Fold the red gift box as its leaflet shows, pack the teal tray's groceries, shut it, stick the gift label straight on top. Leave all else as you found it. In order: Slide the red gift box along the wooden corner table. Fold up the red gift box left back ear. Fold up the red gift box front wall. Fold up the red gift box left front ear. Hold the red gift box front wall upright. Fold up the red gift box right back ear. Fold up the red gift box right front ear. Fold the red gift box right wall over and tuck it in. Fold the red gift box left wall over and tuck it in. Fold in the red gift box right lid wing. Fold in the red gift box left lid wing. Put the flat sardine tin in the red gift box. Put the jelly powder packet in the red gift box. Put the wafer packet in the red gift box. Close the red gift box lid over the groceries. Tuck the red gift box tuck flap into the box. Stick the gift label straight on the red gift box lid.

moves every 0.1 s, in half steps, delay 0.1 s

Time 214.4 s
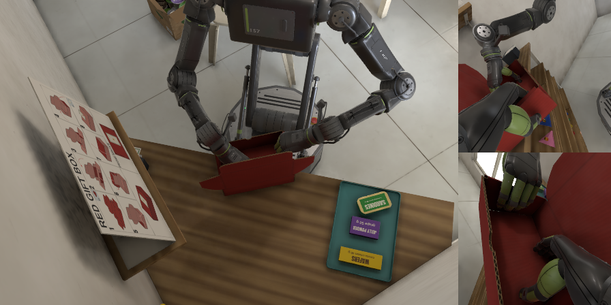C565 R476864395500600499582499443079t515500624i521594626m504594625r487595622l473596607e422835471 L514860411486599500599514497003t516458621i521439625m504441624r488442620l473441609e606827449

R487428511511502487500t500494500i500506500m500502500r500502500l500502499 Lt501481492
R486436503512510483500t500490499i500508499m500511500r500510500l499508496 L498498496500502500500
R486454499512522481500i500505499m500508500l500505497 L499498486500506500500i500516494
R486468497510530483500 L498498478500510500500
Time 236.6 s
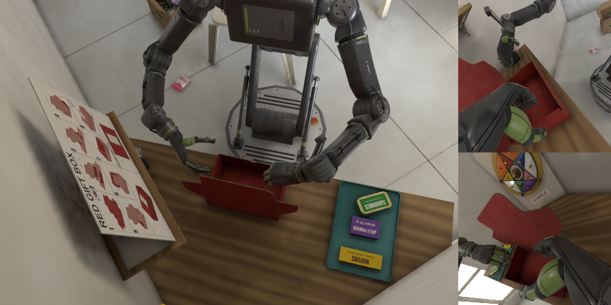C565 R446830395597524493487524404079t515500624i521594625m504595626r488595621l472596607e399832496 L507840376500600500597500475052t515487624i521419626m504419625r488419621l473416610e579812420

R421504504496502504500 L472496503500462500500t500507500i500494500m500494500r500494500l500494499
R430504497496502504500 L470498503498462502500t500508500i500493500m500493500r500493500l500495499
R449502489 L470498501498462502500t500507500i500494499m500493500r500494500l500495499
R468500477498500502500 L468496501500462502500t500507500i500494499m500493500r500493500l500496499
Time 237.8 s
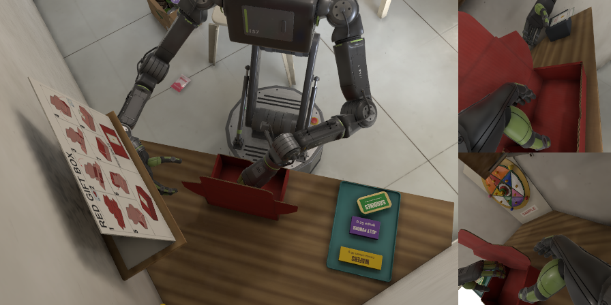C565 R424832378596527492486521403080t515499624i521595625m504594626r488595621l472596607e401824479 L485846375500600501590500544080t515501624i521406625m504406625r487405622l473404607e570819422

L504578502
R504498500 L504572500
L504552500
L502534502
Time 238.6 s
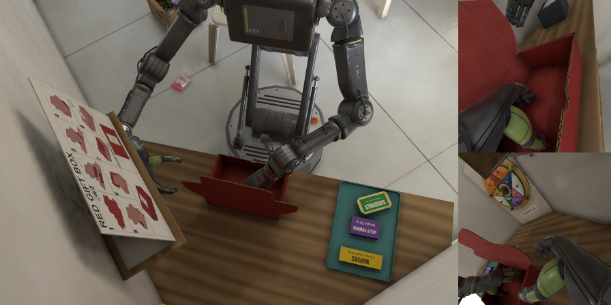C565 R424832378596527491486520403080t515499624i521595625m504594626r488595621l472596607e401824479 L484865375499600499590501544080t515502624i521406625m504407625r487405622l473404607e569826426

Lt501499500m500498501
hold
Lt501498500m500497501
Lm500496501
R502498498 Lt501497500
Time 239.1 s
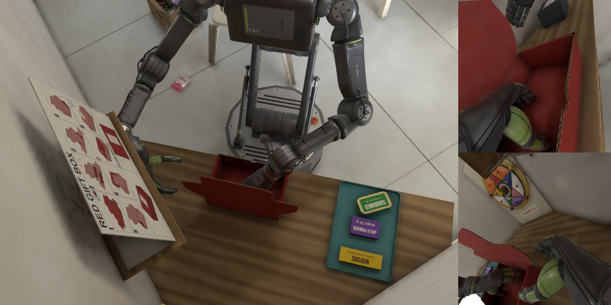C565 R424832378596527492486521403080t515499624i521595625m504594626r488595621l472596607e401824478 L484865375499600499590501544080t515502624i521406625m504407625r487405621l473404607e569826426

R504498498 Lt501497501
Lm500496501
Lt501497501
Lt501497501m500495502
R502498500 Lt501496501
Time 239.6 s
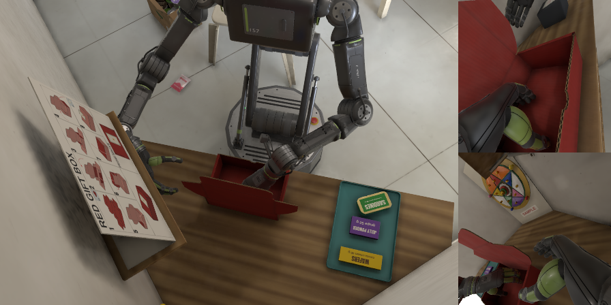C565 R424832378596527492486521403080t515499624i521595625m504594626r488595621l472596607e401824478 L484865375499600499590501544080t515502624i521406625m504407625r487405622l473404607e569826426

R521498494 Lm499495502
R545498489 Lm499494501
R547498491 Lm499494501
R532498499
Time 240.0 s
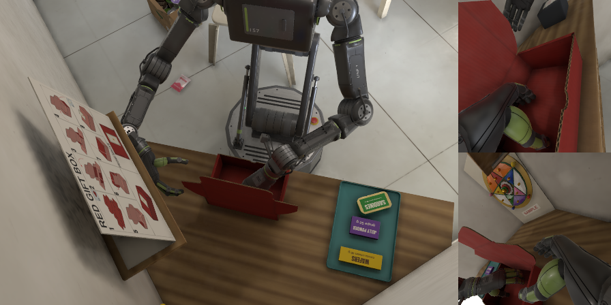C565 R431832376596527492486521403080t515499624i521595625m504594626r488595621l472596607e403826477 L484864375499600499590502544079t515501625i521406625m504407625r487405622l473404607e569826426

R520498518 Lm499494501
R516498538 Lm499493501
R517498546
R521498544 Lt502496500
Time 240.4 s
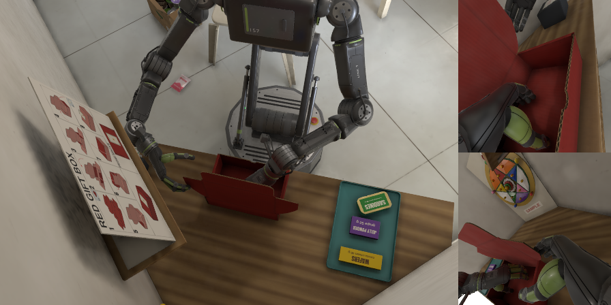C565 R435831383596527491485520403081t515499624i521595625m504596625r488595621l472596607e401829484 L484864375499600499590501544079t515501625i521406625m504407625r487405622l473404607e570826426

R532498538
R541496530 Lm500492501
R546496521i500499501m501496500e498506520
R547498513i501498501 L504518502
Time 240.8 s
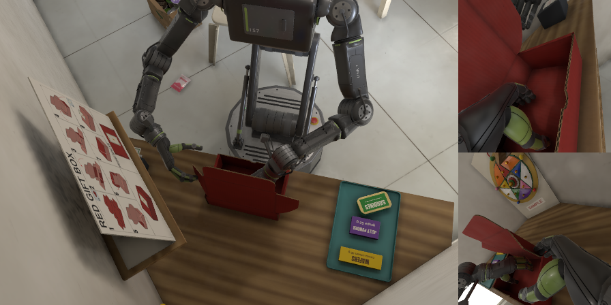C565 R443831389596527491485521403082t515499624i520596625m504596625r488595621l472596607e400832491 L485864375499600498590502544080t515501624i521406625m504407625r487405622l473404607e570826427

R552498499m501497500
R559500490m500498500 Lm499491500
R543500488i501497500m500501500
R521498496
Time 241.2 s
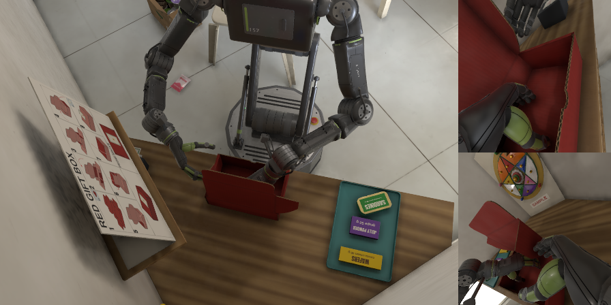C565 R453831389596527491485521403080t515499624i521594625m504593625r488595621l472596607e403833490 L485864375499600498590502544081t515501624i521406625m504405625r487405622l473404607e569826427

R497498532500498504500 Lt501495501
R484500573497496508500 L504516504t501498501i500497500m499491500r500498500l499498499
R485502587492494515500 L503504506t501500501i500495500m499489500r500496500l499497499
R496502578490490523500i500501500 L503486508502500498500t501501501m499490500
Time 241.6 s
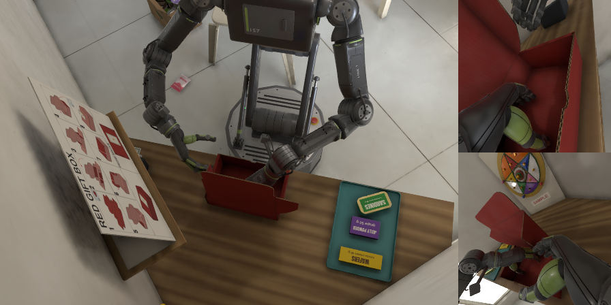C565 R451832401594533492486517402079t515499624i522593625m504594625r488595621l472596607e398832501 L485864375500600499590501544083t515500625i521404625m504400625r487403622l472403606e570826426

R505500549489486529500 L505456509502510500500t501503500l500498499
R514500518489486531500 L509424507500524500500t499503499m500503500
R524500501486486533500 L519410508500530502500t499503499m501507500
R529500495486484533500 L527406509500530504500m501507500
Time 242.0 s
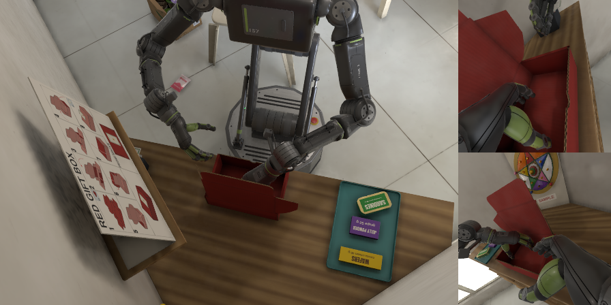C565 R453833406585553497493506400080t515499624i522594625m504594625r488595621l472596607e394829502 L486851377499600500595501531089t516503624i521401625m503397625r487401622l472401605e572821423

R531500493486484533500 L536418506499524506500
R533500493486486533500 L544432501499516510500t499497500i500504500m500504500r500504500l500499500
R533500493486486533500 L557452494509500513500t500495501i500504501m500501500l500503502
R531500491487484531500 L570468489519486514500t500483501i500510501m500504500
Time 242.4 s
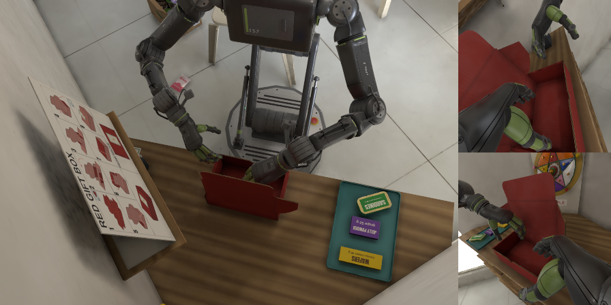C565 R458834405569572500505496400080t515499624i522594625m504594625r488595621l472596607e395827495 L496837376493600501598507520084t515502624i521404625m504402625r487404621l472401605e579816422

R531502491489484531500 L573480490525480515500t500496500i500503500m500501500
R531502491488484533500 L569488493527478515500t500488500i500507500m500505500
R529500491488484533500 L561492496529478515500t500508499i500496499m500502500
R525502493488484533500 L556494500529478513500i500496500
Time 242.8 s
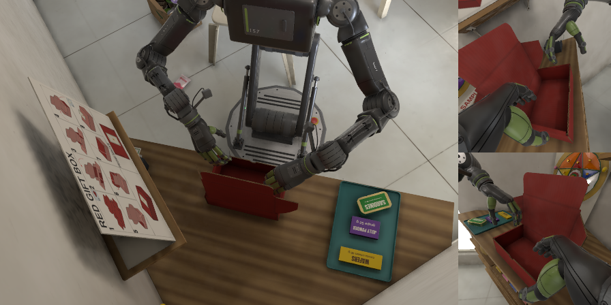C565 R464836402550587501519490402080t515499624i522594625m504594625r488595621l472596607e397825485 L510834375480596519592512537068t515492625i521410626m504406625r487405622l472404607e589816426

R521502488491484531500 L552494503527478513500
R520504480493482531500 L550496503527478513500
R520506466493480531500 L546498503529478513500
R521508452495480532500 L544498505529478513500
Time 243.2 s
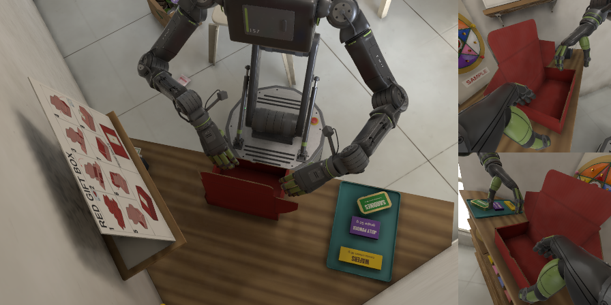C565 R468837397528596501535491407080t515499624i522594625m504594625r488595621l472596607e401821474 L520833376466588534583511555080t515501624i521405626m504406625r487405622l472404607e597817431

R524512442495480532500 L538498504527478515500
R529516437495480530500 L532498501527478515500
R526524442497482526500 L526500501527480515500
R521532454498486520500 L523500496527480515500
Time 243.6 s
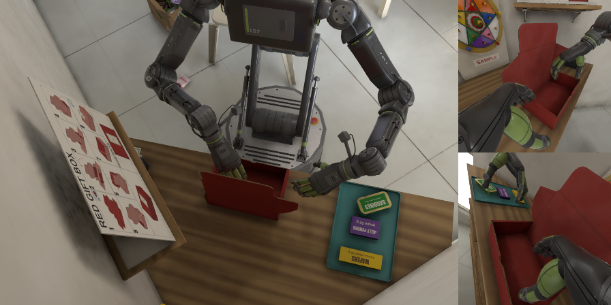C565 R473842384505600501550498413080t515499624i522594625m504594625r488595621l472596607e411816460 L527832376451575544572507569080t515501624i521405626m504406625r487405622l472404607e601819436

R511552473497492512500 L517498494526480517500
R503570492 L511498491526478517500
R498578502 L509498491527478515500
R498574504 L509498489527480515500e503504506
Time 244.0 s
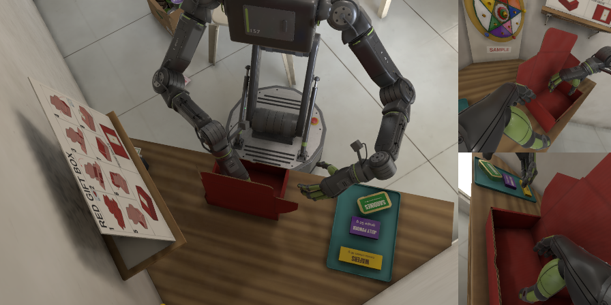C565 R474856380500600501553500415080t515499624i522594625m504594625r488595621l472596607e416820460 L530832374435558548559499581080t515501624i521405626m504406625r487405622l472404607e603821439

R500558502 L509498487526480517500e502504504
R500538502 L508498483526478517500
R500526502 L506496481527478515500
R498524502 L504496478527480515500
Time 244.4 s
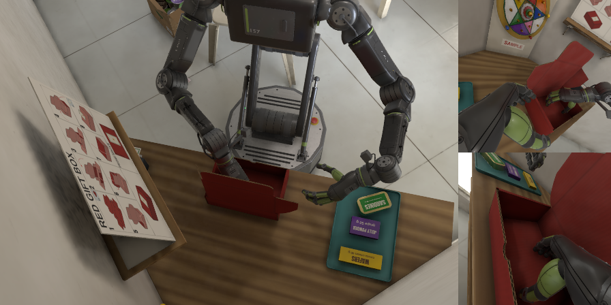C565 R474866380500600500553500415080t515499624i522594625m504594625r488595621l472596607e417824462 L532831369421540547546488588080t515501624i521405626m504406625r487405622l472404607e603822440

R498518504 L497496468523482512500
L491498451517486510500
Rt500502501 L483496428510492505500
Rm500502501 L475496415
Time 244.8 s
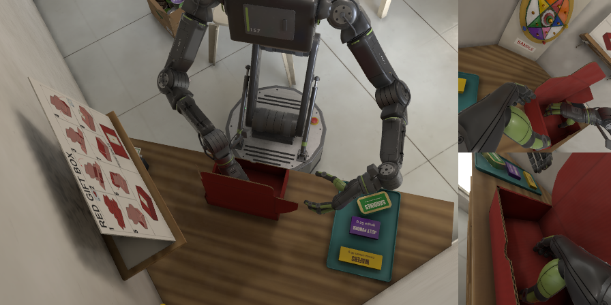C565 R475866380500600500553500415081t515497624i522594625m504593625r488595621l472596607e418824462 L530830358414527543539479590080t515501624i521405626m504406625r487405622l472404607e596821433

R495518506t500503501 L478496439
Rm499503501 L488498479
Rt500505501
Rm499504501
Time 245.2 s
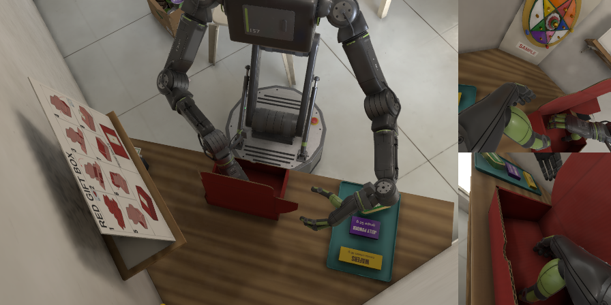C565 R475866380500600500553499415081t515497624i522594625m504593625r488595621l472596607e418824462 L527830350414527543539479590080t515501624i521405626m504406625r487405622l472404607e588818427

Rt500505500 L498498502
L475498507
Rt501505500m500504501 L448498515
Rt501506501 L452500519
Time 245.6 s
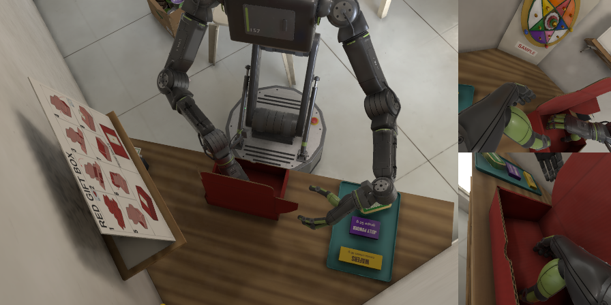C565 R474866380500600499553499416081t515498624i522594625m504593625r488595621l472596607e418824462 L522830352414528543538479590080t515501624i521405626m504406625r487405622l472404607e588819427

L472498521
Rt500506501m499504501 L492498533
Rt500506501m499504500 L503496547
Rm499505500 L500498554e544516541
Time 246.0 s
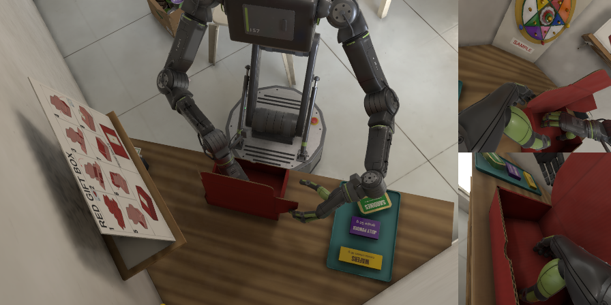C565 R474866380500600499554499416081t515498624i522594625m504594625r488595621l472596607e418824462 L519830359414528543538479590081t515501624i521405626m504404625r487405622l472404607e592823433

Rt500507501 L486498555
L472496551500500502500i500501500
Rm499504501 L463496544i500502500
Rt501508501 L450496535m500503500
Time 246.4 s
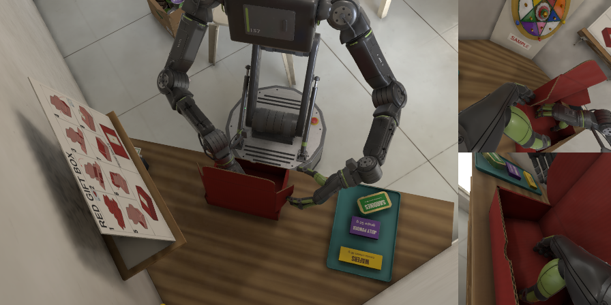C565 R474866380500600500553500416082t515498624i522594625m504595625r488595621l472596607e418824462 L515830369413527542537480591082t515501624i520403625m504405625r487405622l472404607e598826439

L439498526i501504500
Rt501508501 L450498515m500500501
Rt501509501 L477498508i501504501m500499500
L515494526494502495500m500499500
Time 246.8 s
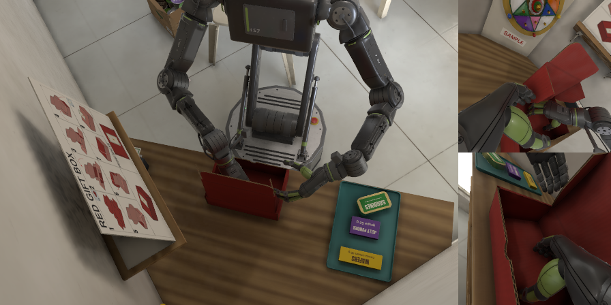C565 R474866380500600500554500416081t515498624i522594625m504596625r488595621l472596607e418824462 L507829373413527542538480590079t515501624i521407625m504406626r487405622l472404607e596828439

Rt501505501i499504500m499506500r500504500l500503499 L544490555489502489500
R495506506t500504501i499505500m499507500 L558490558484504482500i501500500
R497490506 L560494543478508480500i500499500
R498460504t500501501i500501500m500505501 L548498519474512477500i500498500
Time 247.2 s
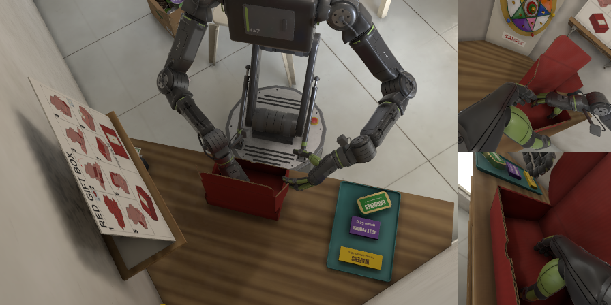C565 R474866380500600501553501416083t515502625i521598625m503601625r488599622l472597606e417824462 L519829383419542540538486591079t515501624i522408626m504406625r487405622l472404607e609823448

R498424504t500496500m501500500 L534500506474514477500
R495408510t500494499m501497500 L522500498476514477500
R494406515m501496500 L517500496476514477500
R492422521m500497500e479468492 L513498493476514477500
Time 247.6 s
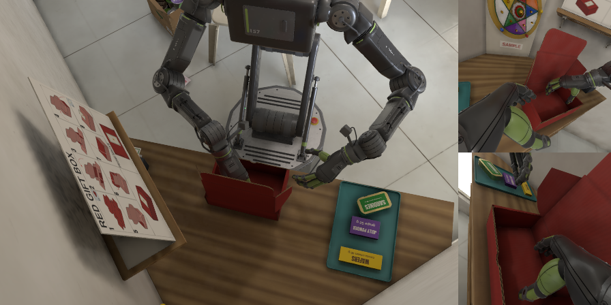C565 R473848381500600500553500415087t515497625i521598625m504600625r488599621l472597606e414818459 L525830382431562538546496589080t515501624i521406626m504406625r487405622l472404607e612819447

R489440529498498500500t500503500i500496500m500497500r500496500l500498501 L511498491476514475500
R479456548492498495500t500503500m500496500 L511500491476514475500
R466462571489500491500t500503501i500499501m500499500 L509500493476514475500
R455472586485500490500t500514501i500494501m500496500 L507498493476512475500
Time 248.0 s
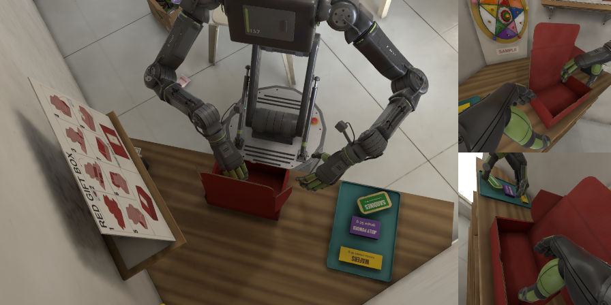C565 R469838391503600495553494416082t515499625i521595626m504596626r488595621l472596607e405816465 L528831380448579532555502584080t515501624i521406626m504406625r487405622l472404607e612815443

R447480587483500490500t500502500i500499500m500499500 L505498494476514477500
R439490582483500490500t500512500i500493500m500497500 L503500492476514477500
R432498577483498490500t500493499i500503499m500499500 L503502492478514476500
R426502573485496492500 L503500492478514476500
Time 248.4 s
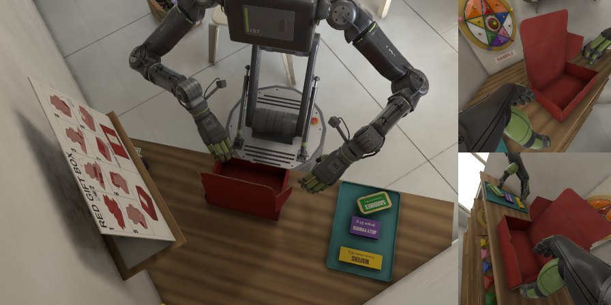C565 R457835408511598481553478418069t515508625i521590626m504594626r488595621l472595607e389817489 L530832377466592521564506577080t515501624i521406626m504406625r487405622l472404607e610813440

R422502568485496494500 L503500492476514477500
R421500562484496496500 L503500494476514477500
R418502558484496498500 L503500494476514475500
R420502550486494499500 L501502494478514478500
